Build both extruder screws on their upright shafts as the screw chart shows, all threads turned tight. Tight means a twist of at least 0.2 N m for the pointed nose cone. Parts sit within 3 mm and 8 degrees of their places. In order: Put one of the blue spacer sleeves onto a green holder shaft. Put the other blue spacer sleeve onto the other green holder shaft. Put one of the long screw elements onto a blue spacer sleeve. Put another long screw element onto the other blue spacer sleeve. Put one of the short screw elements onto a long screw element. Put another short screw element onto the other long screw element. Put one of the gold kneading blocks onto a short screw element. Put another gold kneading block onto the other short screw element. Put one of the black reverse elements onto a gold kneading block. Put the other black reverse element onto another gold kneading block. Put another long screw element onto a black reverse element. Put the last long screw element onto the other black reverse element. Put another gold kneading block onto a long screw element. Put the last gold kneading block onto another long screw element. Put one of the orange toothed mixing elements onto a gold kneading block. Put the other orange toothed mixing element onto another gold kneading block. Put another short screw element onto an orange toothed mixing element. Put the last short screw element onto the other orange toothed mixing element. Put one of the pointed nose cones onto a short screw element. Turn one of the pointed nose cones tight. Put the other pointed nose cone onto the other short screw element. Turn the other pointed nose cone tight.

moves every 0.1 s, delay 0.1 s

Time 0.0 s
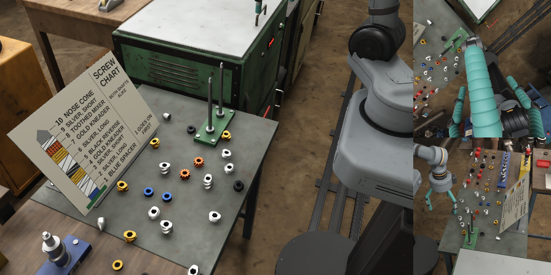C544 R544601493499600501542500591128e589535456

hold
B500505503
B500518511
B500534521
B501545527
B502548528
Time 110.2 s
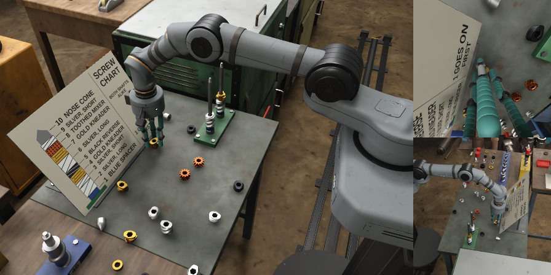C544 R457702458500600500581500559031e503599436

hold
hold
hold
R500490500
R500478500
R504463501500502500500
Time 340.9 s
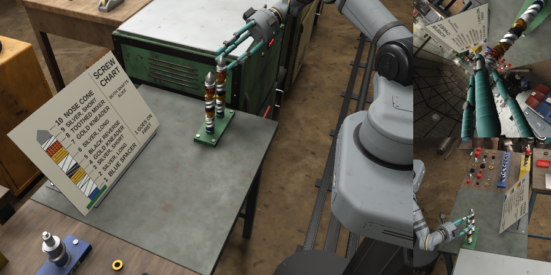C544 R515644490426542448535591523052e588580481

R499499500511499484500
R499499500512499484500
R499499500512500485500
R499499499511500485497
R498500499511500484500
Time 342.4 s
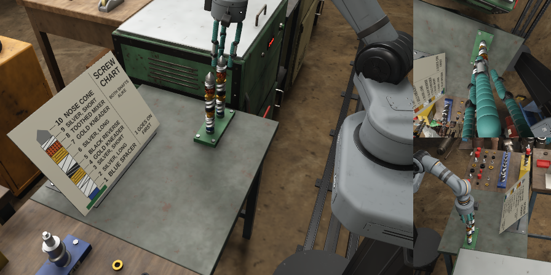C544 R513646490495600496582507557042e559555455

R500501500502500496497
R501500501500500500497
hold
hold
hold
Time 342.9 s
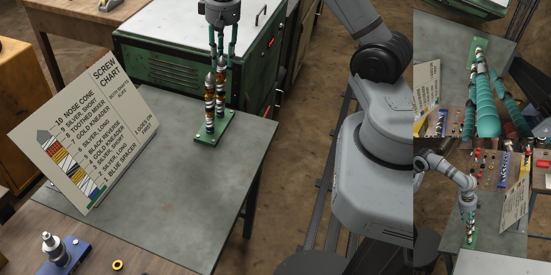C544 R514646490500600500582500557039e557555454

hold
hold
R501500500500500500481
hold
hold
hold
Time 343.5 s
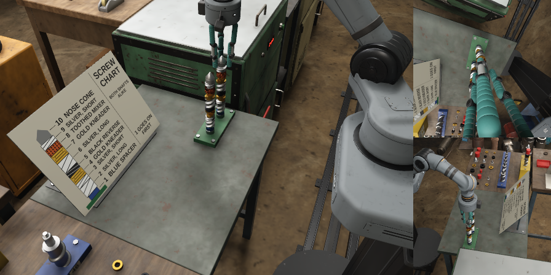C544 R514646490500600500582500557028e557555454

hold
hold
R500501501500504500493
R500501500500523499504
R500501500500543499500
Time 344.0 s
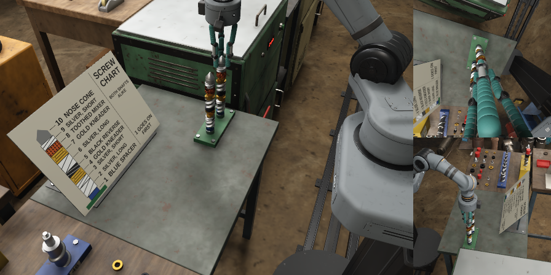C544 R514646489500600500589500545026e557555454

R500501500500553499500e501502500
R500501500500555500500
R500501500501556500500
R500501500500555499500
R500501500500555499500
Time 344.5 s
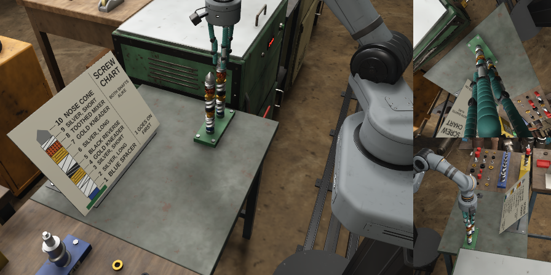C544 R514646489500600499585500447026e557555454

R500501500500555499500e501502500
R500501500500555499500
R500501500501555499500
R500501500501555499500
R500501500500555499500
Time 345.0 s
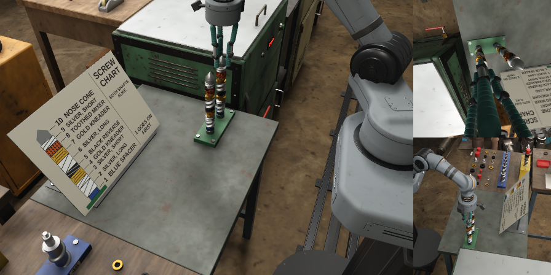C544 R514646489499600500498500400026e557555454

R500501500500555499500e499502501
R500501500500552499500
R500501500500532500500
R500501500500512500500
hold
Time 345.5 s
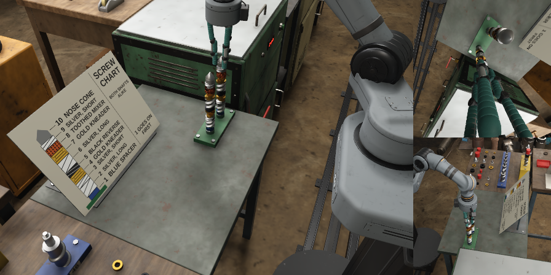C544 R514646489499600500434500425026e557555454

hold
R500501500500499500511
hold
hold
R500499501500500500500
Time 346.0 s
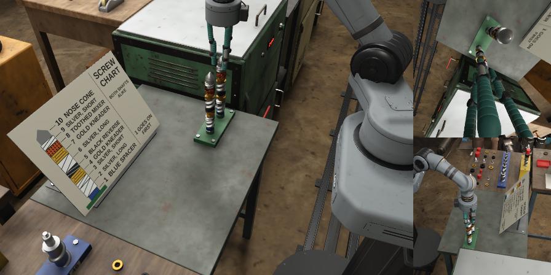C544 R513646489499600500434500425038e557555454

R500499501500497500500
R500500500500478500500
R500500500500457500500
R500500500500447500500
R500500500500445500500
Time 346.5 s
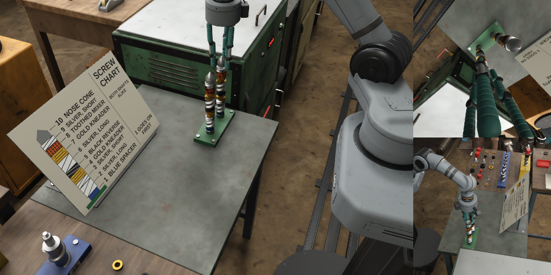C544 R514646490500600500481500402037e557555454

R500500499499446500500e500503501
R500500500499446500500
R500500500500446501500
R500500500500446501500
R500500500500446500500
